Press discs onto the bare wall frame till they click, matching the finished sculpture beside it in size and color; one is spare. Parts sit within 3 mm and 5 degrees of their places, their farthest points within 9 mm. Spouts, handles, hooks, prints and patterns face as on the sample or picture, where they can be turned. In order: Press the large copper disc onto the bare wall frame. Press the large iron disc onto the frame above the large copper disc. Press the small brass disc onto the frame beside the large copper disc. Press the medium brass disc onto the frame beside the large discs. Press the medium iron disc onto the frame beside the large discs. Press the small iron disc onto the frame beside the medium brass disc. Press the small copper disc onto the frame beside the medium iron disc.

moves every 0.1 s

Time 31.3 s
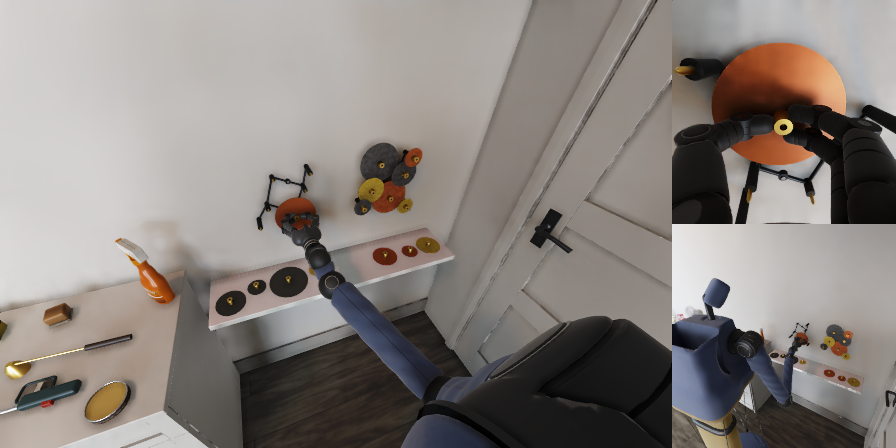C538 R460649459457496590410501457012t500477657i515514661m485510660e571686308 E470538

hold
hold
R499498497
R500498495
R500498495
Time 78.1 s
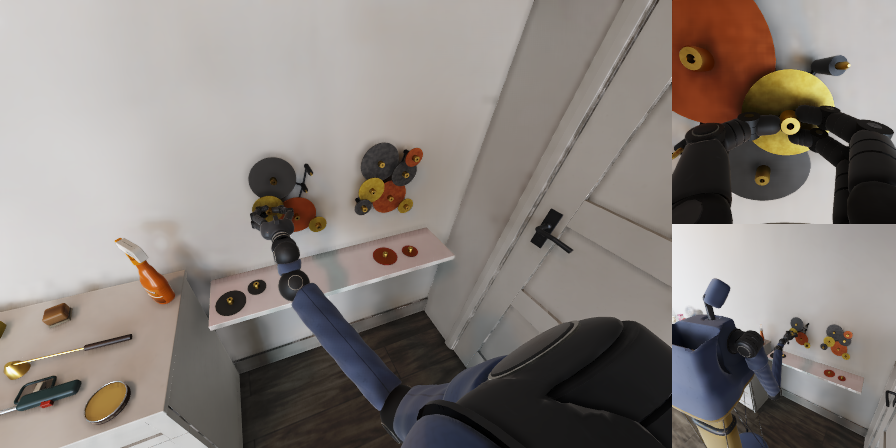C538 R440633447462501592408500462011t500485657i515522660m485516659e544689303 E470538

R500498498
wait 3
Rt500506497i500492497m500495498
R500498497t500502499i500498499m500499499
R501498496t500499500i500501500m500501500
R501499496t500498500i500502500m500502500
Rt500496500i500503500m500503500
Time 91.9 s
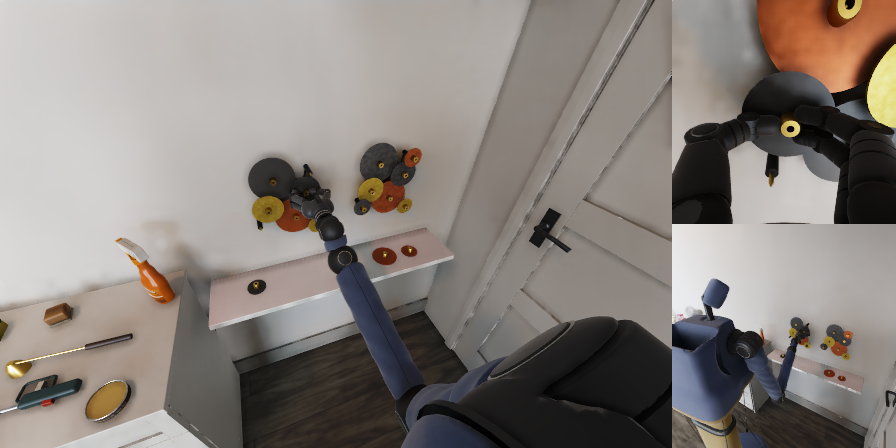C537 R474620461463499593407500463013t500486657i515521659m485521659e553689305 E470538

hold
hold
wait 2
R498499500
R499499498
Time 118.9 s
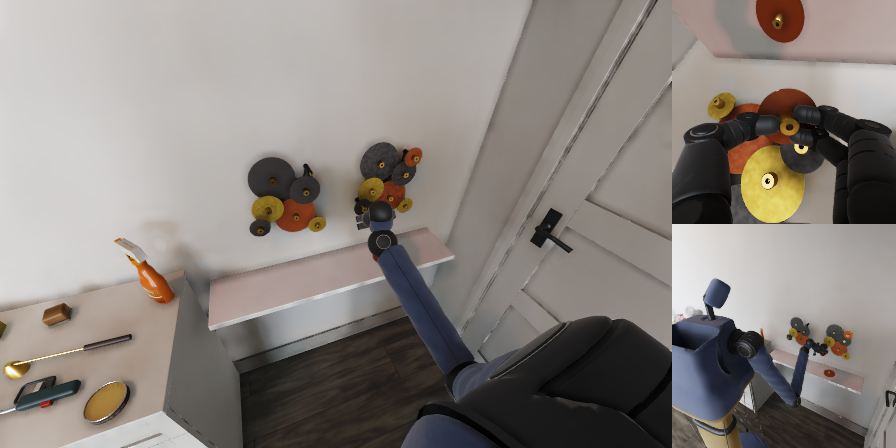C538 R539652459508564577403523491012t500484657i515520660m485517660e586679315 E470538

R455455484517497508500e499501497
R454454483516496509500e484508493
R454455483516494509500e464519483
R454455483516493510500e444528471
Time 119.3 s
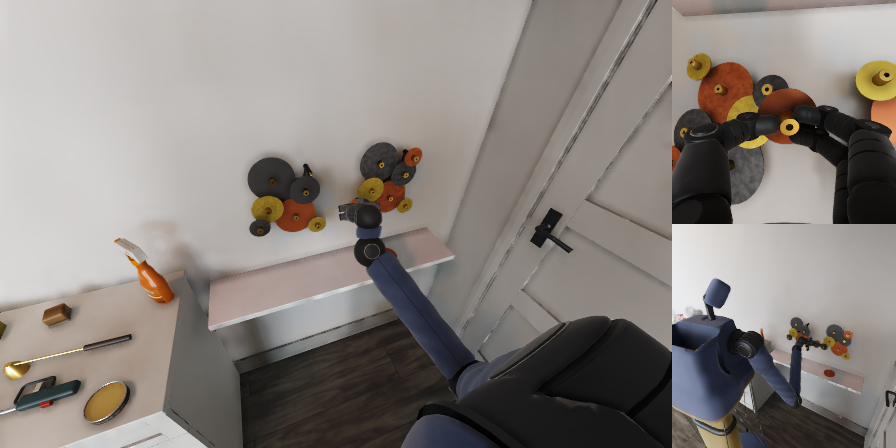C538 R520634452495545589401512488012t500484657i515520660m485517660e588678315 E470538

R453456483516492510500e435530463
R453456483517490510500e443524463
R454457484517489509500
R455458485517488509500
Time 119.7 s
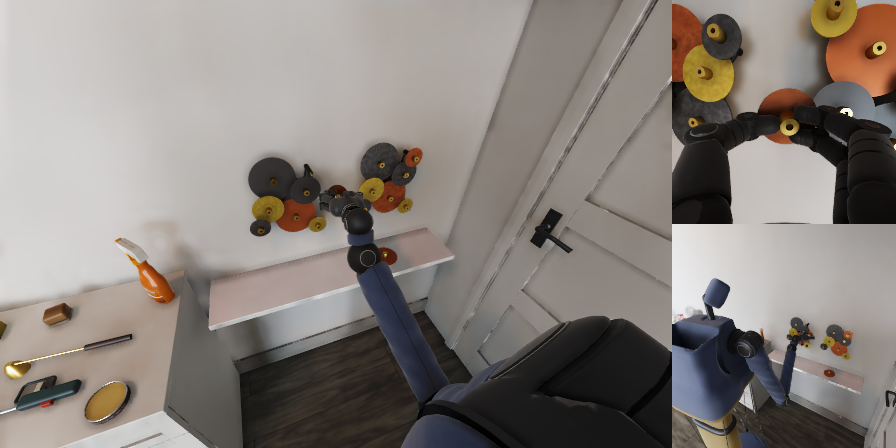C538 R501615447478522595403503477012t500484657i515520660m485517660e568687304 E470538

R458461491516487508500
R460466496515488507500
R467475505511491505500
R473483511508494503500
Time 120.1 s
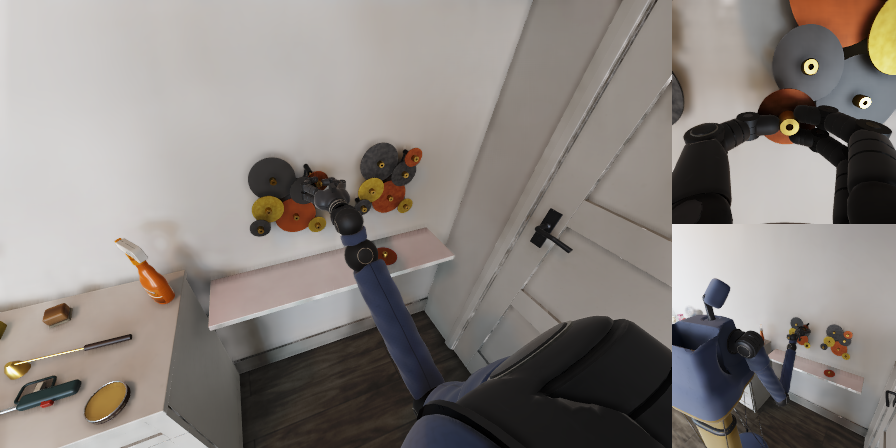C538 R486602447464503593407500464012t500484657i515520660m485517660e565687305 E470538

R483490512504496501500
R491495508
R497497504
hold
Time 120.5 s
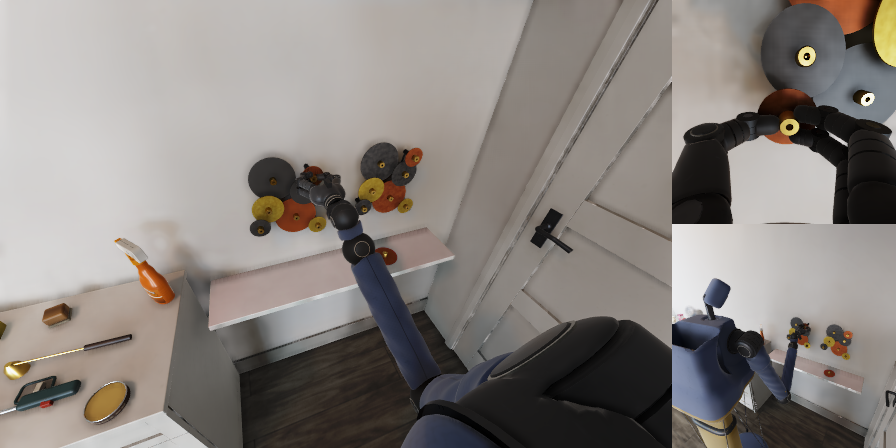C538 R482601450462501592408500462012t500484657i515520660m485517660e564686310 E470538

hold
hold
hold
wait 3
R498498499500498500500
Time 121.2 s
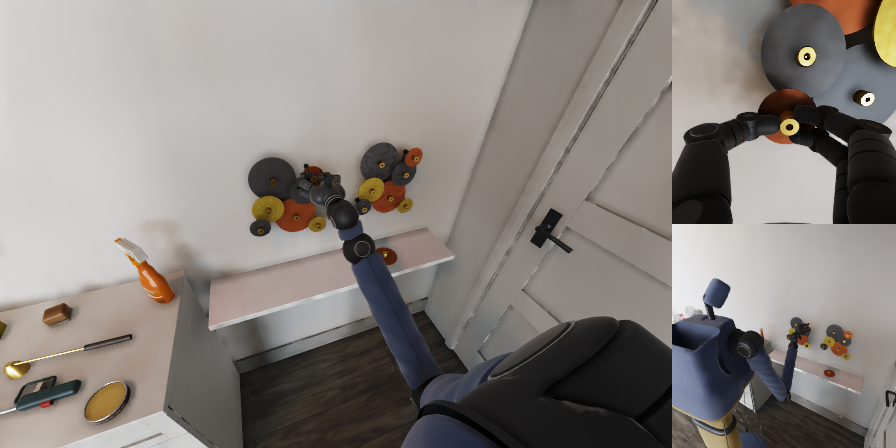C538 R482601450461501592408500461012t500484657i515520660m485517660e564686310 E470538

R497497501
R498497503
R497498504
R497498504t500507496i500492495
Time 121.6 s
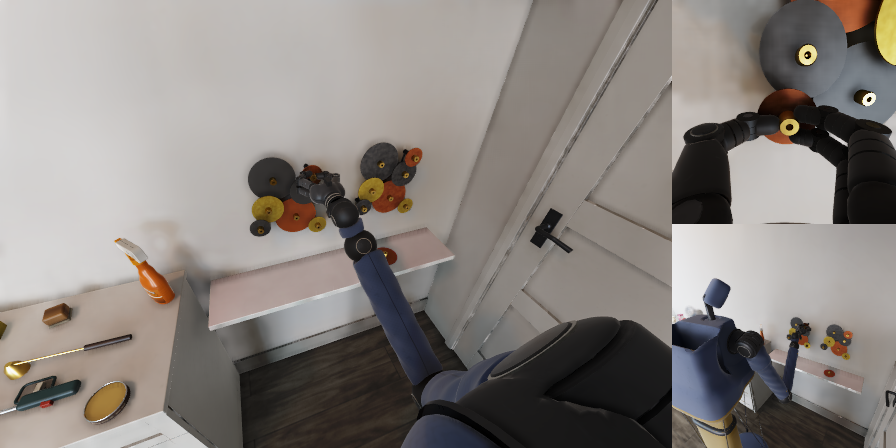C538 R481601452460501592408500460012t500484657i515520660m485517660e565685312 E470538

R497498503
R497498503
R497498503
R498498503
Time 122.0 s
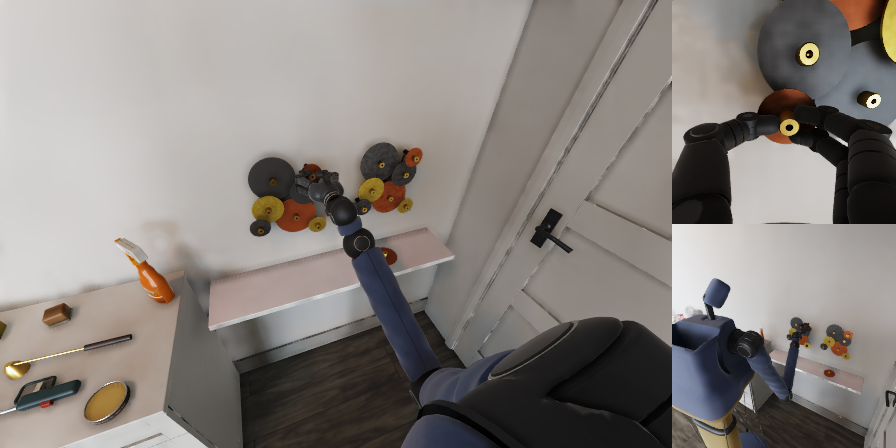C538 R480601454460501592408500460012t500484657i515520660m485517660e564684314 E470538

R498498503
R498498502
R498499502
R498498501
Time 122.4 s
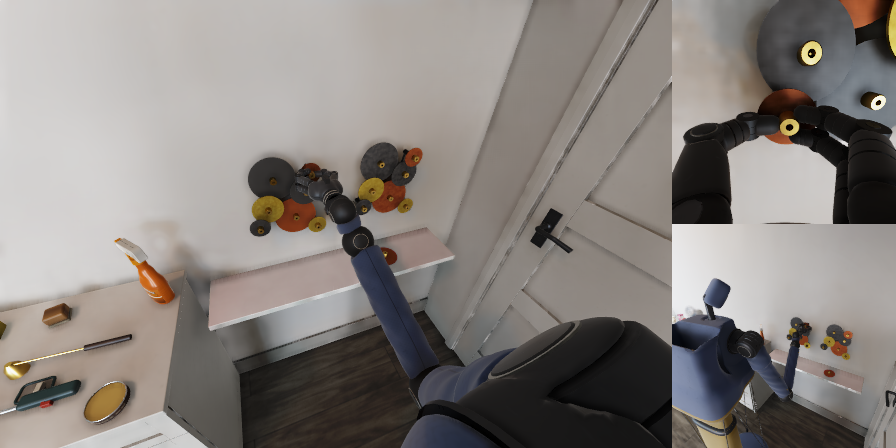C538 R480601456460501592408500460012t500484657i515521659m485517660e564684315 E470538

R498498502
R497498504
R497498505
R497498506
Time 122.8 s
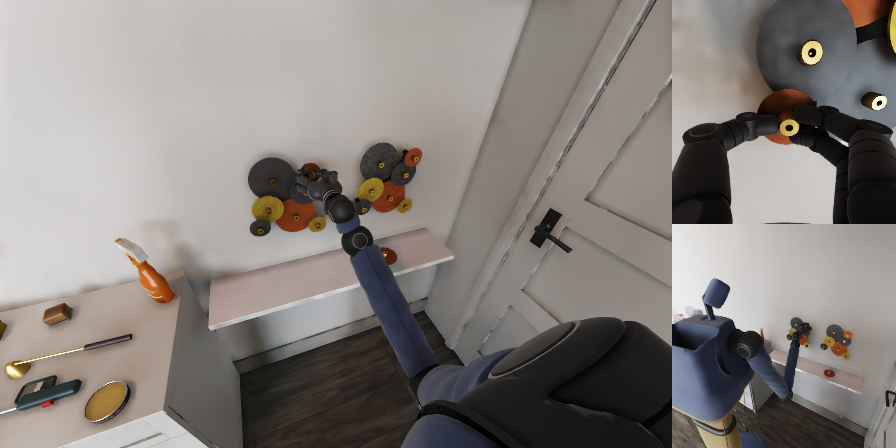C538 R479601457460501592408500460012t500484656i515521659m485517659e563683316 E470538

R496498507
R496498508t500508497i500492498m500492497
R495498510
R499499499
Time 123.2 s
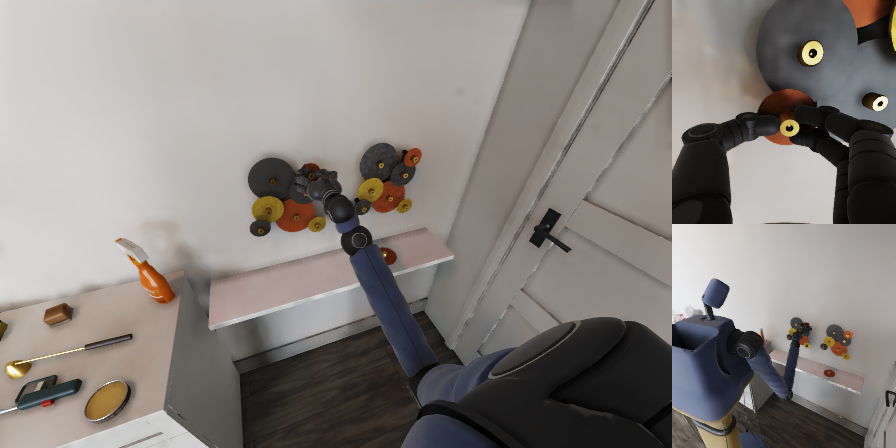C537 R479601458460500592408500460012t500484655i515521658m485517658e563683317 E470538

hold
hold
hold
hold
hold
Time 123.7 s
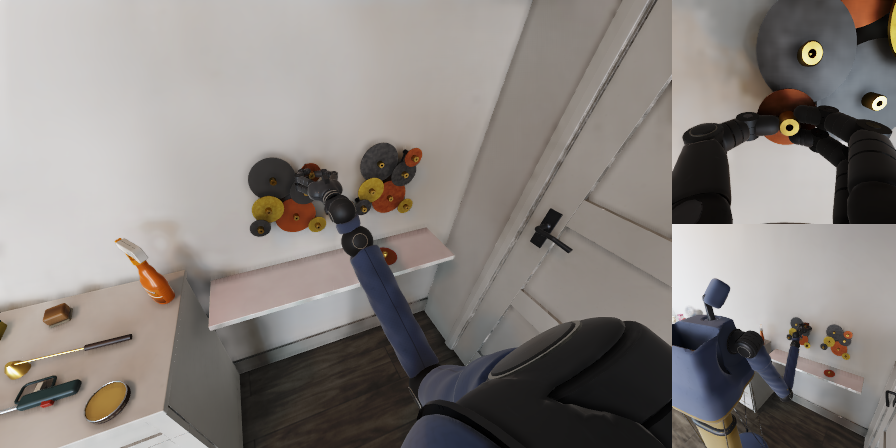C538 R480601457460500592408500460012t500484656i515520660m485517659e564684316 E470538

R499498498
R500498496
R500498495
hold
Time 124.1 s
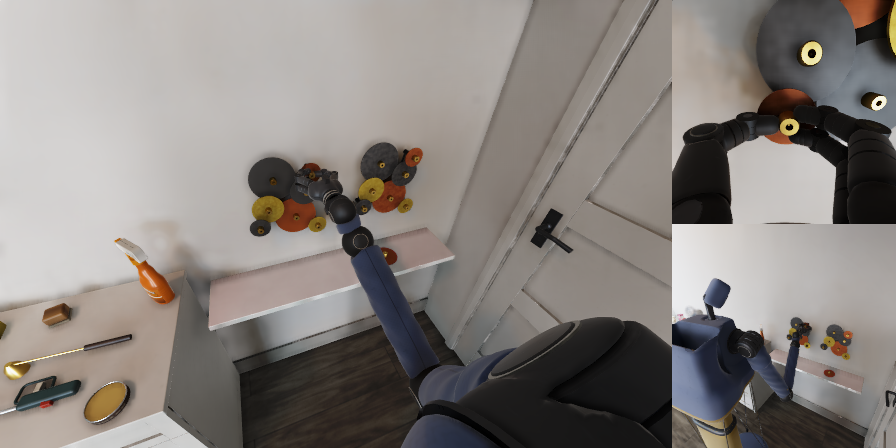C538 R480601456460501592408500460012t500484657i515520660m485517660e564684315 E470538

hold
R500497497
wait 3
Rt500505498i500495498m500495498
R500498496t500501500i500499500m500499500
Rt500499500i500501500m500501500
R500498496t500497500i500503500m500503500
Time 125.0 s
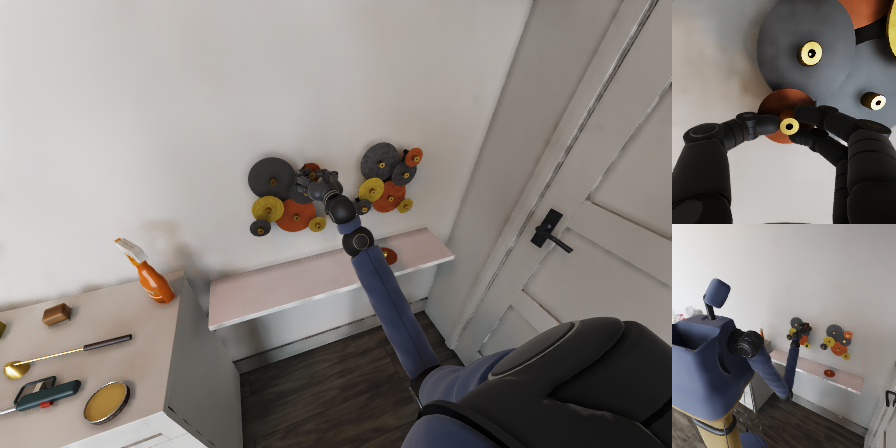C538 R480601456460501592408500460013t500483658i515521661m485517661e564684315 E470538

Rt500496499i500504499m500504499
Rt500492500i500506500m500507500
Rt500492501i500506500m500507500
Ri500503500
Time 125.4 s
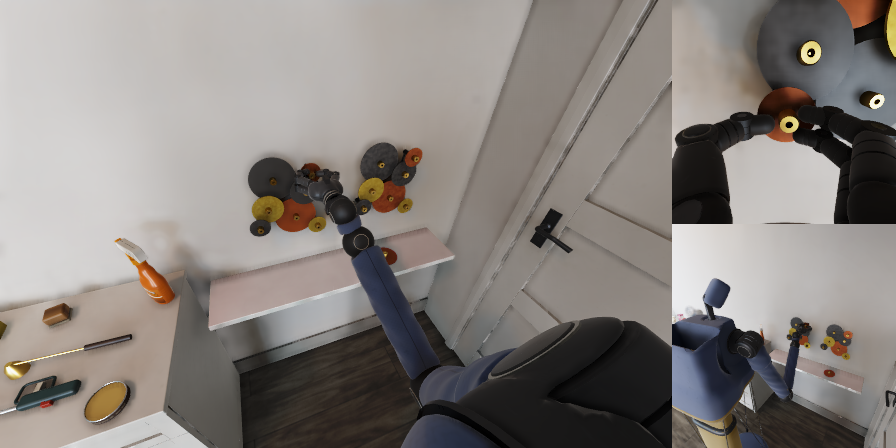C538 R480601456460501592408500460026t500476658i515527660m485523660e565684315 E470538

Ri500499500
hold
Rt500499500
hold
R500498497
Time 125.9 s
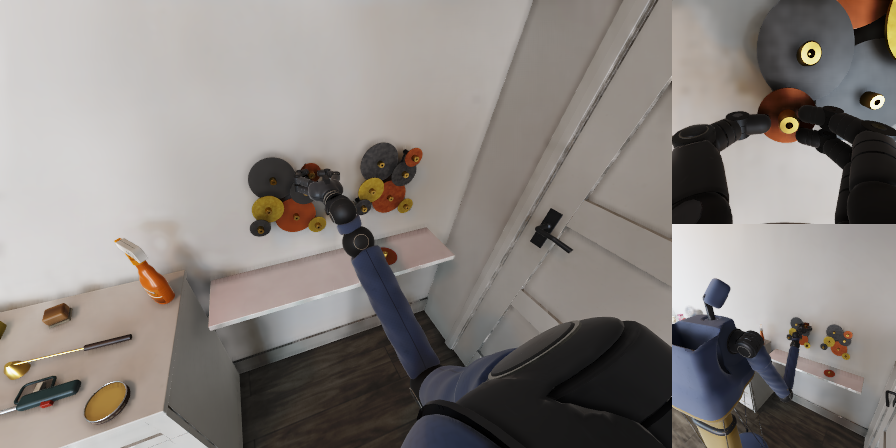C538 R480601456460501592408500460030t500473658i515526660m485526660e565684315 E470538

hold
R500499495
R501499493
R504500488
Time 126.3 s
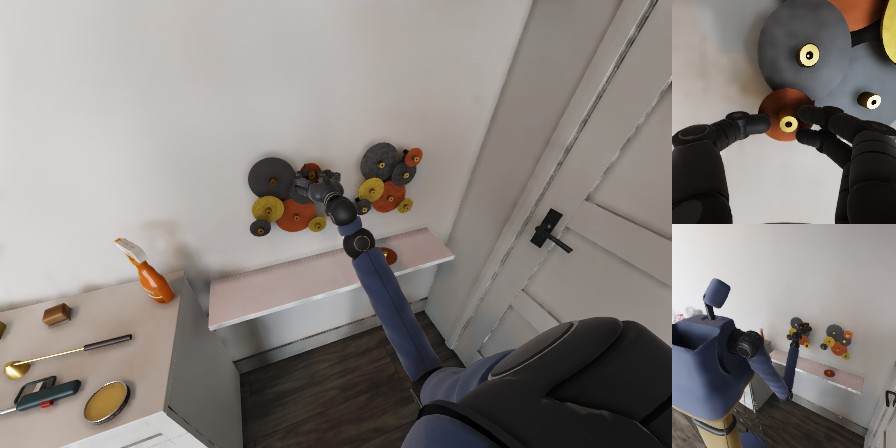C538 R481601454460501592408500460030t500473658i515526660m485526660e565684314 E470538

R509502480
R515507471
R520514464
R525519461e530508455
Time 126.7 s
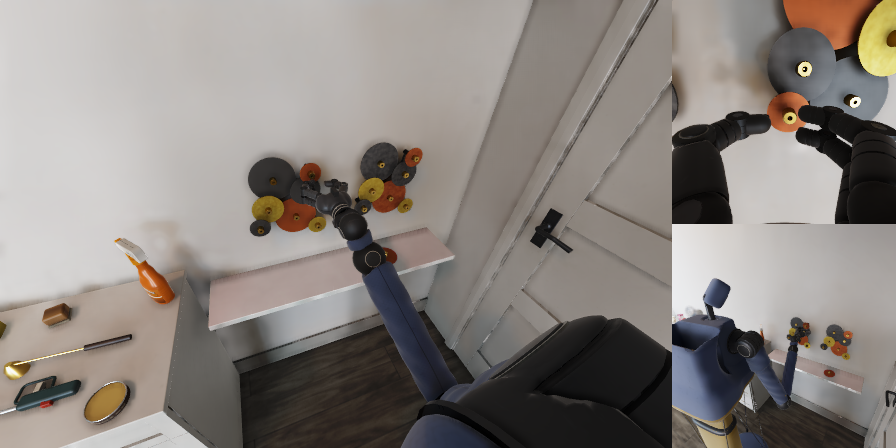C538 R488606441460501592408500460030t500473658i515526660m485526660e573687303 E470538

R527524461e533507449
R527528463e535504447
R528530466e535501446
R526528469e532498449
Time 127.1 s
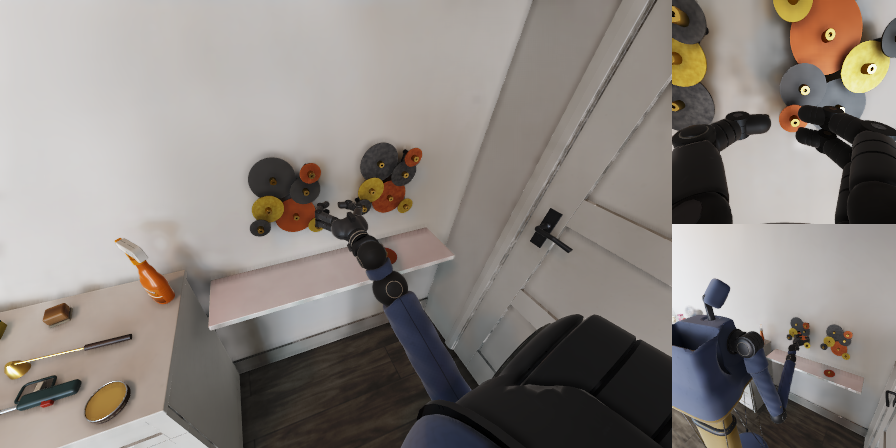C538 R500618427460501591409500460030t500473658i515526660m485526660e586689281 E470538

R522524475e526496457
R516518481
R510512487
R505507492
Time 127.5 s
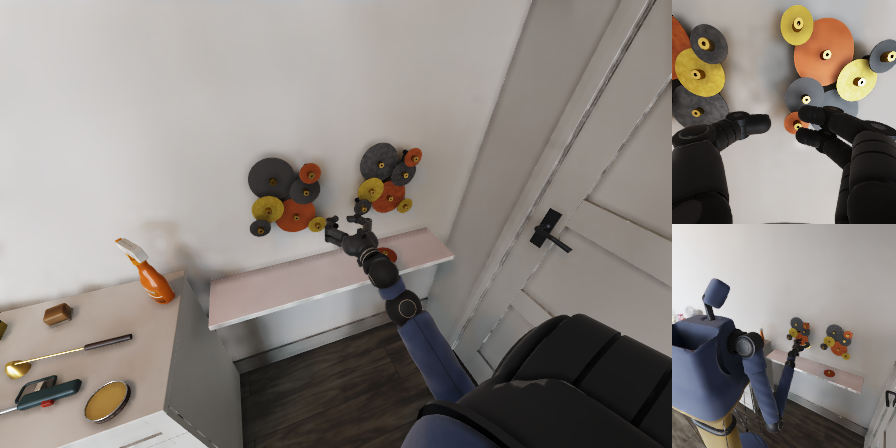C538 R506625420459501591409500459030t500473658i515526660m485526660e594688266 E470538

hold
R500500498
hold
hold
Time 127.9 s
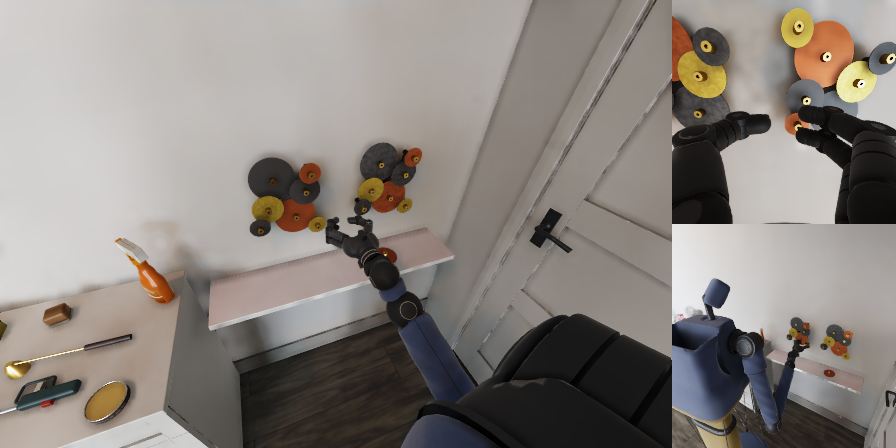C538 R506626420460501591409500460030t500473658i515526660m485526660e595687264 E470538

hold
hold
hold
hold
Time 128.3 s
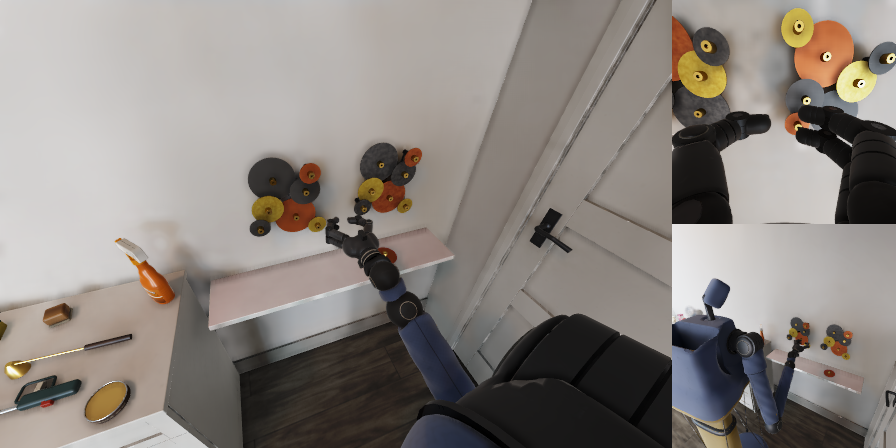C538 R506626420460501591409500460030t500473658i515526660m485526660e595687265 E470538

done
